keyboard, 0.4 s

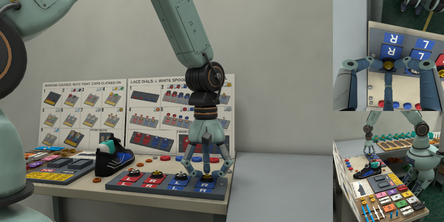R 96 234 650, 0 100 0, -79 0 61, 27, tips 0 -22 132, 19 11 132, -19 10 132. Base. Camera 265, 0 10 100, 100 4 0

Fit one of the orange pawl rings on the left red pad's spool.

> a10 r13 w14 q1
